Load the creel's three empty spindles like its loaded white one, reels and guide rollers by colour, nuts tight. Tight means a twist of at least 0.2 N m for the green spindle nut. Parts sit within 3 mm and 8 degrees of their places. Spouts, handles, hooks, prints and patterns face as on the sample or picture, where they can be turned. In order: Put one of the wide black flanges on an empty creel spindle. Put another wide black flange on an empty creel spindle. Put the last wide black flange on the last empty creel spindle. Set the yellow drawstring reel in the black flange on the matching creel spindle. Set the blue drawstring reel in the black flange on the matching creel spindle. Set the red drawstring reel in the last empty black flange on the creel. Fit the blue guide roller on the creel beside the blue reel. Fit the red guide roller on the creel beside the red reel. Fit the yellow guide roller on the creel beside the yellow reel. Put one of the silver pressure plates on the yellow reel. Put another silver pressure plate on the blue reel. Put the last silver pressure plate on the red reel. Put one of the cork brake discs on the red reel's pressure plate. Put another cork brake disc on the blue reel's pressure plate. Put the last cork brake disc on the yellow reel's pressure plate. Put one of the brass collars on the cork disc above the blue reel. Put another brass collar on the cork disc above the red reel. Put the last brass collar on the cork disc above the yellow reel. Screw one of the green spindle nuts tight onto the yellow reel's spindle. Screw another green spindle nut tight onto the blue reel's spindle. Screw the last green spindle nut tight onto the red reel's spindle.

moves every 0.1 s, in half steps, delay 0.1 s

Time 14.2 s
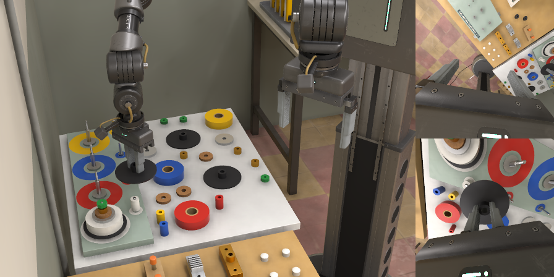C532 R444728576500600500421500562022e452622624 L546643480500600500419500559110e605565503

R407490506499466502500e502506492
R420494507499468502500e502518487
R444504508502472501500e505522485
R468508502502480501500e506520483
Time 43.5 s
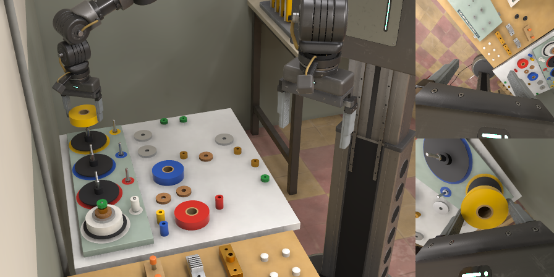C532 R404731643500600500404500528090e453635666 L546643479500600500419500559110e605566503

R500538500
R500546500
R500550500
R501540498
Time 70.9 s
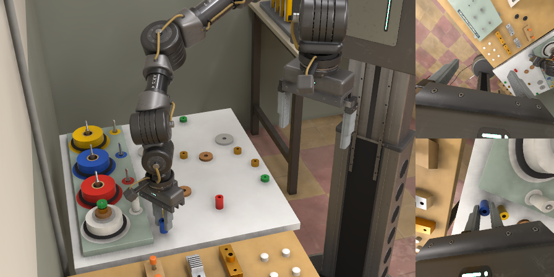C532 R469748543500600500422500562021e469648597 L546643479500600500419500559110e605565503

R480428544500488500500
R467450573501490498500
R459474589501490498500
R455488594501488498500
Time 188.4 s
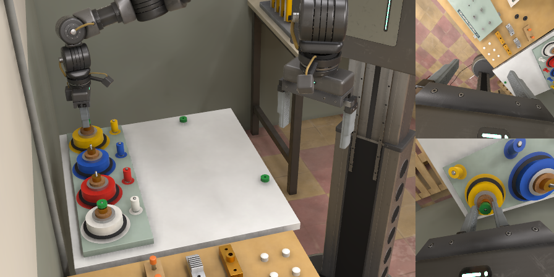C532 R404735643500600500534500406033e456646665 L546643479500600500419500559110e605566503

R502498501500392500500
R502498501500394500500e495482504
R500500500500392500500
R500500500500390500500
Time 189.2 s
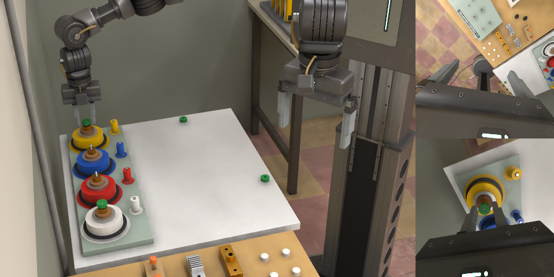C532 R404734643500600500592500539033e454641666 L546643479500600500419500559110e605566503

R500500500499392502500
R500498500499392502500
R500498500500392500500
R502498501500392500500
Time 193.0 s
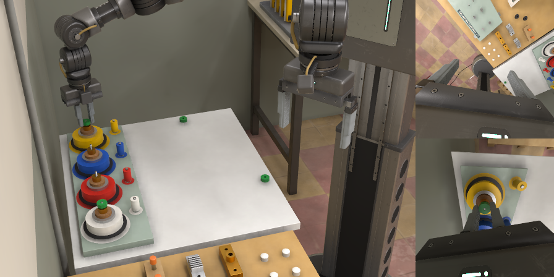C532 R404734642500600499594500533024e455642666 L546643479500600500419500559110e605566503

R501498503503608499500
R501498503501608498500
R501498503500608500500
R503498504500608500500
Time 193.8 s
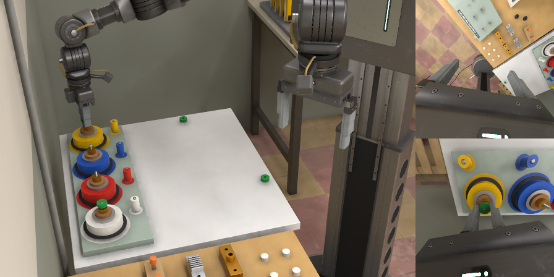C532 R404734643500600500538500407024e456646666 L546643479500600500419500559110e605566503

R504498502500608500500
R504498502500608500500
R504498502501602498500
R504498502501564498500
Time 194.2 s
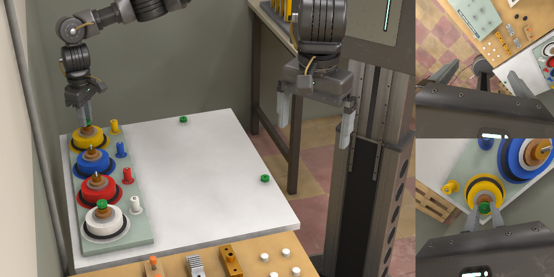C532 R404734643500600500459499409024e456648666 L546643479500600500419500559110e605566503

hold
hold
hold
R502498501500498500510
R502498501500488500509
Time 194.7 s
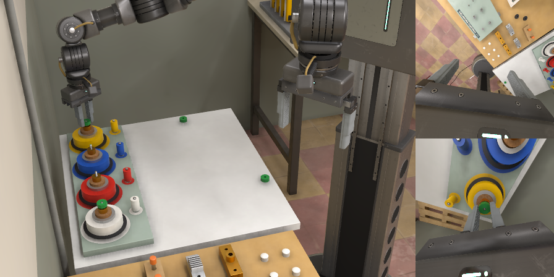C532 R404734643500600500435500424024e457649665 L546643479500600500419500559110e605566503

R502498501500450500500
R503498499500412500500
R501498498500394500500
R500498500500394500500
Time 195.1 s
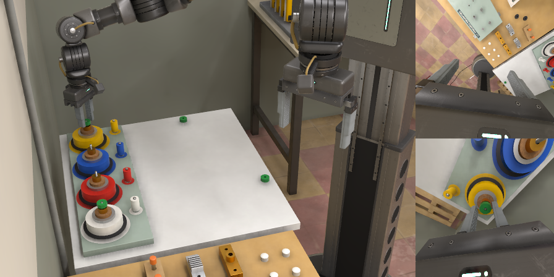C532 R404734643500600500475500403033e456647665 L546643480500600500419500559110e605566503

R500500500500392500500
R500500500500390500500
R500500500500392500500
R500498500500394500500
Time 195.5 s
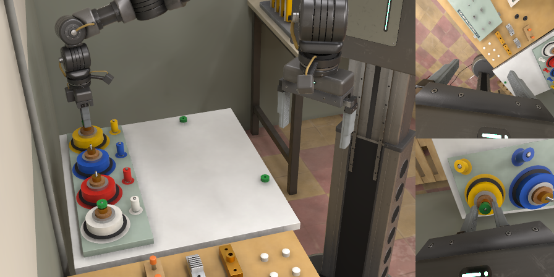C532 R404734643500600500553500415033e456645666 L546643479500600500419500559110e605566503

R503498499500392500500
R503500499500392500500
R500500500500394500500
R500500500498392499500
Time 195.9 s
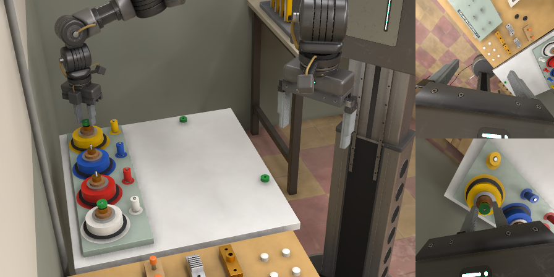C532 R404734643500600500598500480033e455643666 L546643479500600500419500559110e605566503

R500500500498392499500
R499500502500392500500
R500498500500392500500
R500498500500392500500
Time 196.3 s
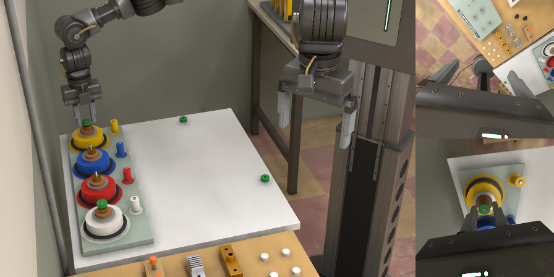C532 R404734643500600500588500548033e454642665 L546643479500600500419500559110e605566503

R500500500499392502500e495482504
R500500500499392502500
R502500501500392500500
R502500501500392500500
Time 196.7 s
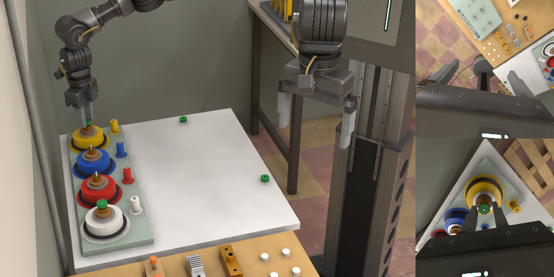C532 R404734643500600500525500597033e454639666 L546643479500600500419500559110e605565503

R500500500500392500500
R498498499500394500500
R501500498500392500500
R501500498498392499500
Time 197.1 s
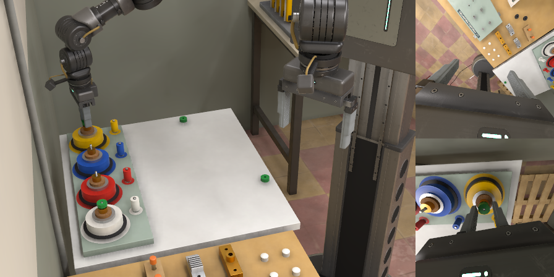C532 R404734643500600500439500579033e453636665 L546643479500600500419500559110e605566503

R502500501500392500500
R500498500500392500500
R500498500500392500500
R500500500500402500500
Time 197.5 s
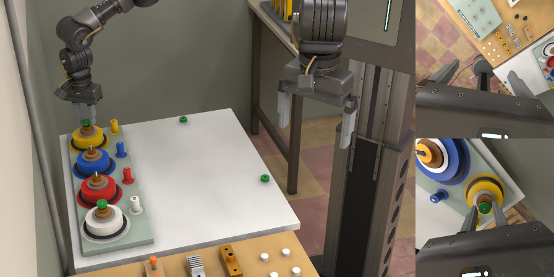C532 R404734643500600500402500520033e453634665 L546643479500600500419500559110e605566503

R500500500500438500500
R500500500500476500500
hold
hold
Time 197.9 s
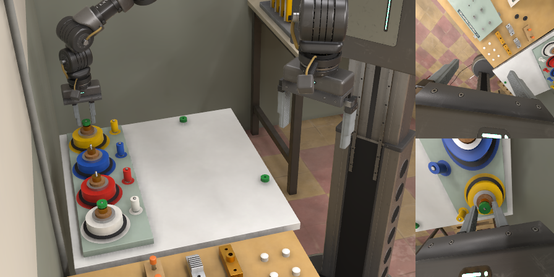C532 R404735643500600500404500472033e452633665 L546643479500600500419500559110e605566503

hold
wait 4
R500500500500504500479
R500500500500512500500
R500500500500548500500
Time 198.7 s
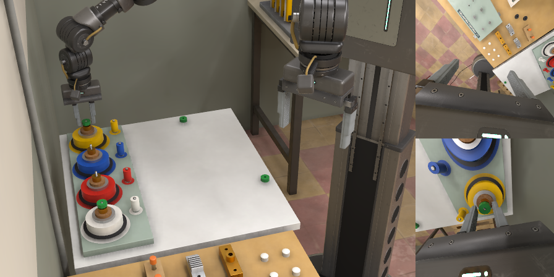C532 R404735643500600500403500475024e452634665 L546643479500600500419500559110e605566503

R500500500500588500500
R500500500500606500500
R500500500500606500500
R500500500500608500500
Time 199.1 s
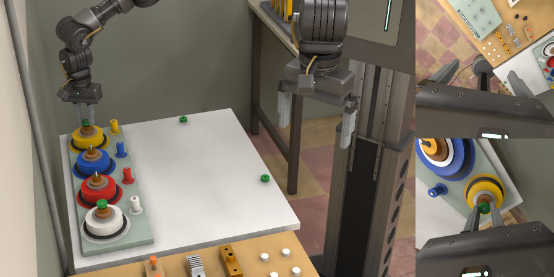C532 R404735643500600500404500527024e453635665 L546643479500600500419500559110e605566503

R499500502500608500500
R499500502500608500500
R499500502500608500500
R499500502500608500500
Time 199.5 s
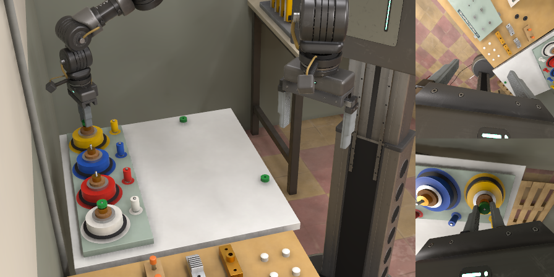C532 R404735643500600500453500588024e453638665 L546643479500600500419500559110e605566503

R499498502500610500500
R499498502500610500500
R499498502500610500500
R498498504500608500500
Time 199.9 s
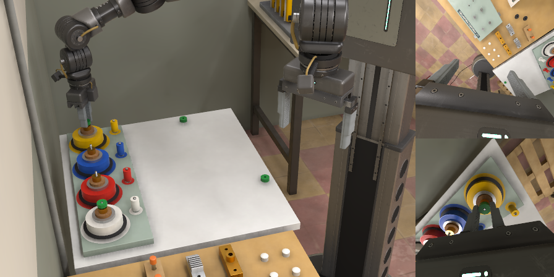C532 R404735643500600500542500591024e454641666 L546643479500600500419500559110e605566503

R498498504500608500500
R498498504501608498500e501504494
R498498504501606498500
R498498504503608499500
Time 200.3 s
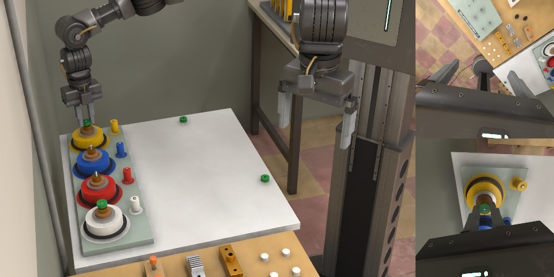C532 R404735642500600499594500533024e455642666 L546643479500600500419500559110e605566503

R500498504503610499500
R500498504502610501500
R500498504502608501500
R501498503502606501500
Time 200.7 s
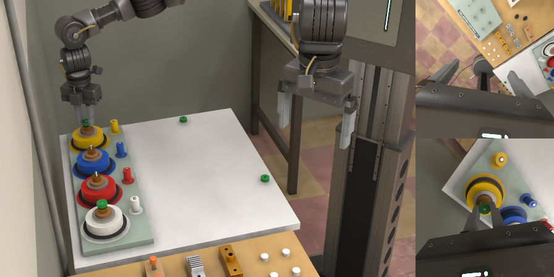C532 R404735642500600500589500454024e455645666 L546643479500600500419500559110e605566503

R501498503500608500500
R501498503501608498500
R503498504501608498500
R503498504500608500500
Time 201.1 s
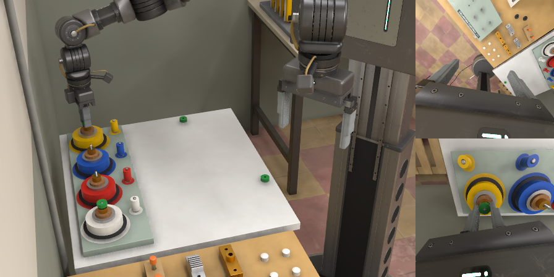C532 R404735643500600500528500404024e456647665 L546643479500600500419500559110e605566503

R501498503500608500500
R502498501500608500500
R502498501502600501500
R502498501500564500500
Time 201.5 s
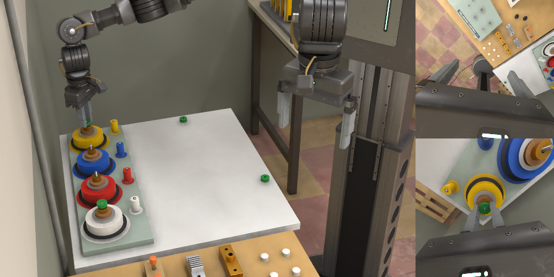C532 R404735643500600500450500413024e457649665 L546643479500600500419500559110e605566503

hold
hold
hold
R502498501500496500510
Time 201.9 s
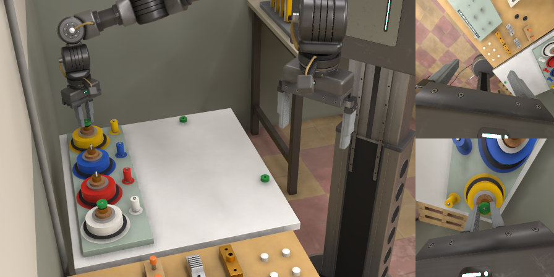C532 R404735643500600500435500424024e457650665 L546643479500600500419500559110e605566503

R502498501500488500509
R502498501500452500500
R500498500500412500500
R501500498500394500500
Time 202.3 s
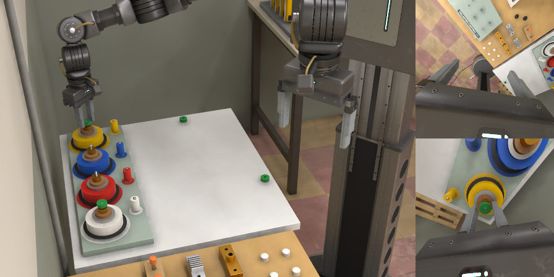C532 R404735643500600500456500410033e457649665 L546643480500600500419500559110e605566503

R501500498500392500500
R500500500500394500500
R502500501500394500500
R500498500500392500500e495482502
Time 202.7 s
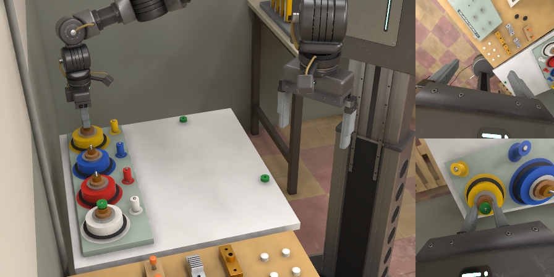C532 R404735643500600500543500410033e456647665 L546643479500600500419500559110e605566503

R500498500500390500500
R500498500500392500500
R501500498500392500500
R502500501500392500500
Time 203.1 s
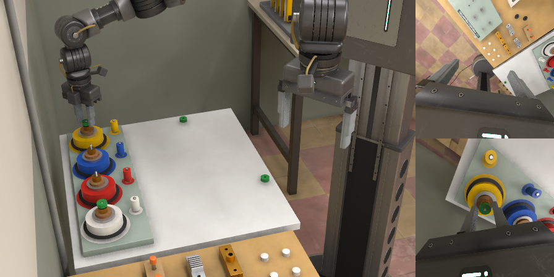C532 R404735643500600500595500470033e455644665 L546643479500600500419500559110e605566503

R500500500500394500500
R499500502500392500500
R500500500498390499500
R500500500500392500500
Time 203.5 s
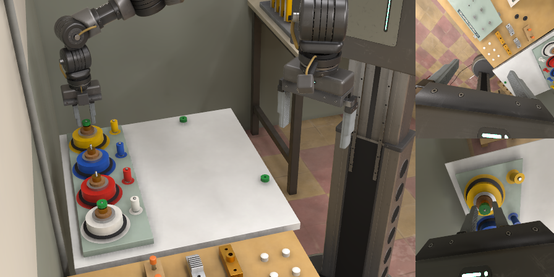C532 R404735643500600500587500549033e454642665 L546643480500600500419500559110e605566503

R500498500500392500500
R502498501500392500500
R500500500499394502500
R501500498500394500500
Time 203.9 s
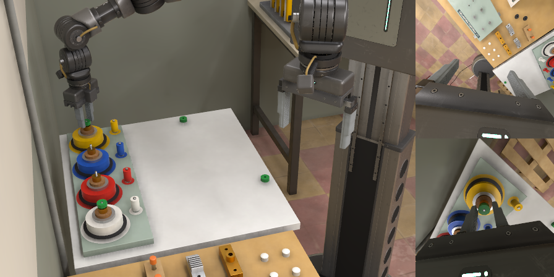C532 R404735643500600500535500594033e454640665 L546643479500600500419500559110e605566503

R500500500500392500500
R500500500498392499500
R500500500500392500500
R500498500500392500500
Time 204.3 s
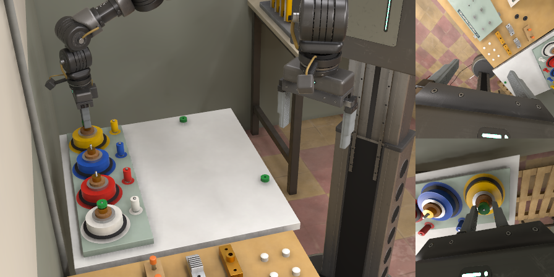C532 R404735643500600500448500585033e453638665 L546643479500600500419500559110e605566503

R502500501500392500500
R500500500498392499500
R500500500500392500500
R500498500500392500500
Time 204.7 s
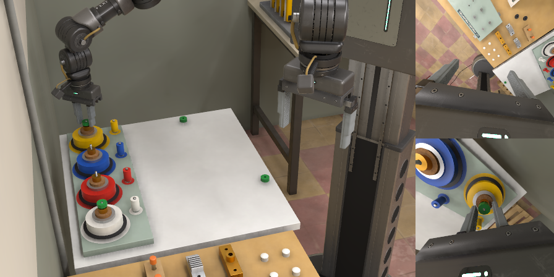C532 R404735643500600500405500531033e453636665 L546643480500600500419500559110e605566503

R500498500500398500500e497482496
R500500500500438500500
R502500501500478500500
R502500501
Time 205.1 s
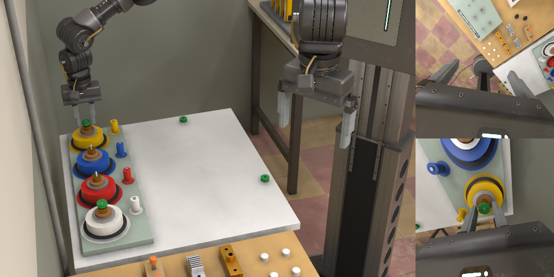C532 R404735643500600500404500473033e452633664 L546643479500600500419500559110e605566503

hold
R500500500500500500479
R500498500500502500500
R500498500500514500500
R500498500500550500500
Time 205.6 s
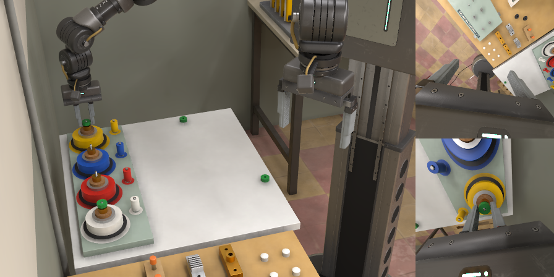C532 R404735643500600500403500474024e452633664 L546643480500600500419500559110e605566503

R500498500500586500500
R500498500500606500500
R500498500500608500500
R500498500500608500500
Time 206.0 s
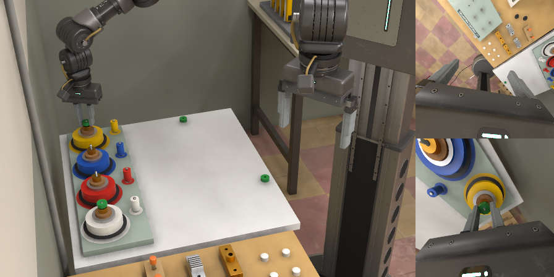C532 R404735643500600500407500537024e453636665 L546643479500600500419500559110e605565503

R498498499500608500500
R498498499500610500500
R497498501500608500500
R497498501502608501500
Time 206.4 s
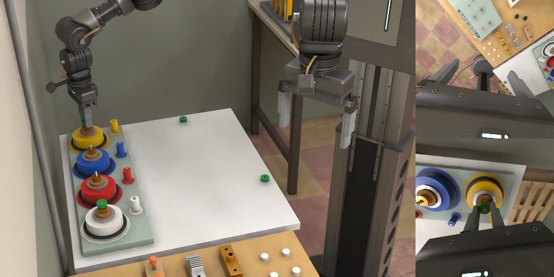C532 R404735643501600500462500593024e453638665 L546643479500600500419500559110e605565503

R497498501502610501500
R497498501502610501500
R496498503502604501500
R496498503502580501500
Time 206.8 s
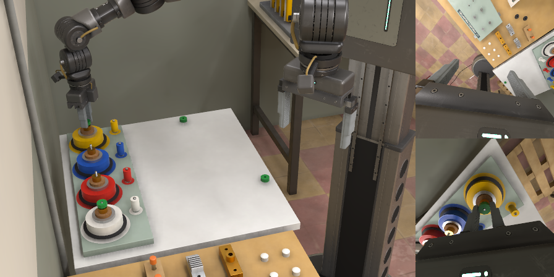C532 R404735643501600500541500591024e454641665 L546643479500600500419500559110e605565503

R498498504501552503500
R498498504501540503500
R500500500500486500500
hold
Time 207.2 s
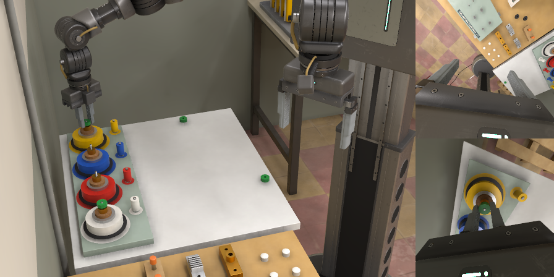C532 R404735643500600500569500572024e454641665 L546643479500600500419500559110e605565503

hold
hold
hold
R502500501501544498500
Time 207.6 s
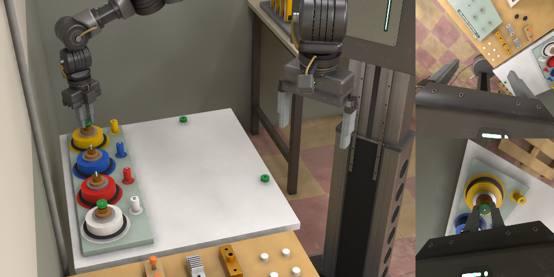C532 R404735643500600500561500580024e454641665 L546643479500600500419500559110e605566503

R500500500501584498500
R502500501500566500500
hold
hold
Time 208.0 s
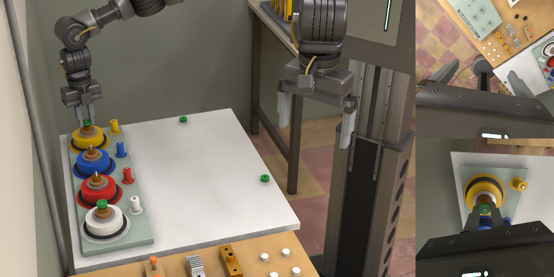C532 R404735642500600499587500550024e455642665 L546643479500600500419500559110e605566503

hold
R502500501500502500510
R502500501500502500509
hold
hold
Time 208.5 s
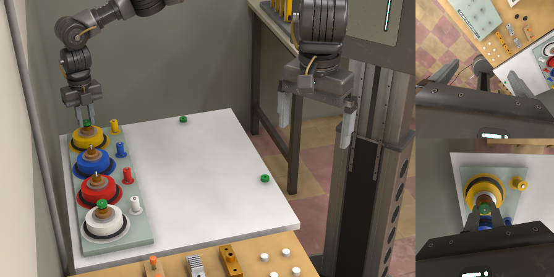C532 R404735643500600499587500549030e455642665 L546643479500600500419500559110e605566503

hold
hold
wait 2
R500480500500498500507
R502458501500494500500
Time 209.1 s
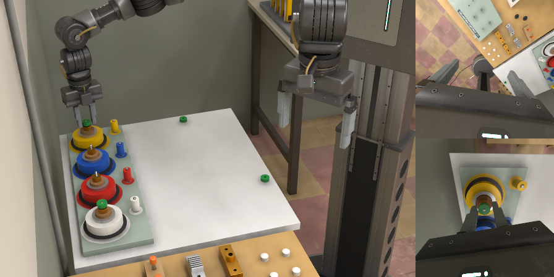C532 R404734643500600499587500549036e455642666 L546643479500600500419500559110e605566503

R518440509500490500500
R537438521500486500500
R561464535500484500500
R582498546500482500500
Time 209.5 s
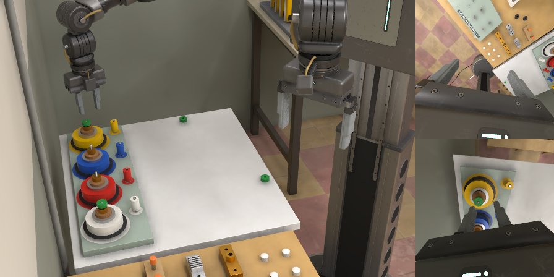C532 R411723647500600500582500557040e457633680 L546643479500600500419500559110e605566503

R590522548501482498500
R591532546501484498500
R591536546499484497500
R591534546498484499500
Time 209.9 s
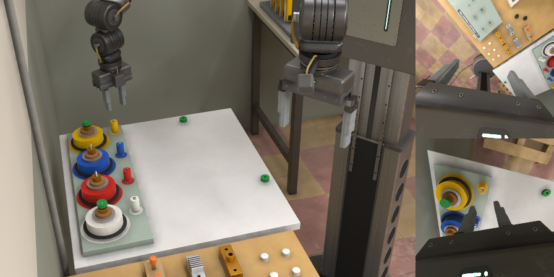C532 R431729657500600500574500567040e463625695 L546643480500600500419500559110e605566503

R588534547500484500500
R588534547500484500500
R590534548498484499500
R588534547498484499500
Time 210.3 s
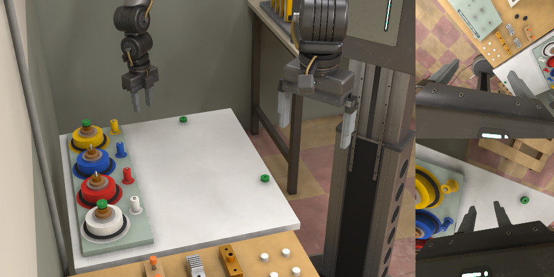C532 R450737667500600500565500576040e466618701 L546643480500600500419500559110e605566503

R586536546500484500500
R585536545500484500500
R578536542500484500500
R569536537501484498500
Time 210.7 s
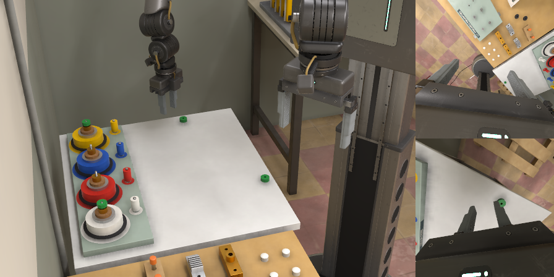C532 R466744675500600500557500582040e467617702 L546643479500600500419500559110e605566503

R545530525500488500500
R524522514500490500500
R509512505
hold
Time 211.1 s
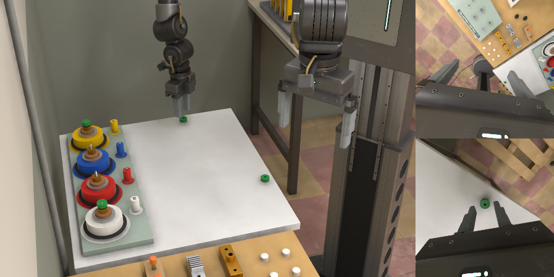C532 R475750680500600500550500587040e467621702 L546643480500600500419500559110e605566503

hold
hold
R501514498
R502530496
R504532497
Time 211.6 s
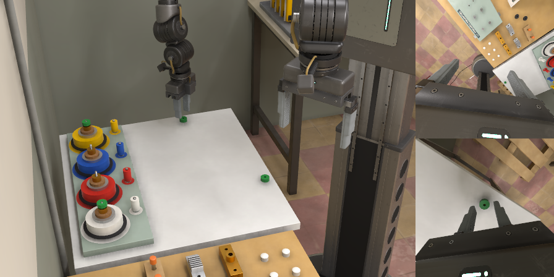C532 R475752680500600500550500587040e467624701 L546643479500600500419500559110e605566503

R500524500
R500514500
hold
hold
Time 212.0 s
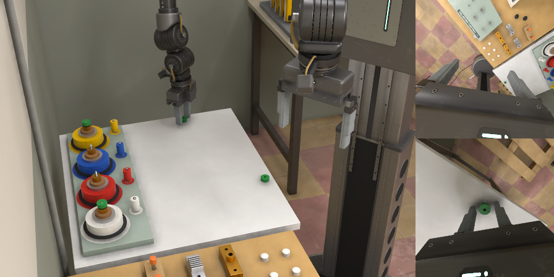C532 R475756680500600500550499587040e467627700 L546643480500600500419500559110e605565503

R501500498499500502472
hold
hold
hold
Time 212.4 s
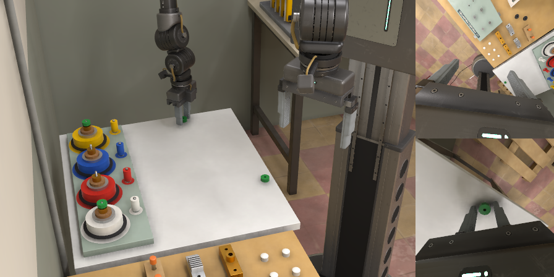C532 R475756680500600500550500587024e467627700 L546643479500600500419500559110e605566503

hold
hold
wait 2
R500492500500494500500
R499484497500488500500
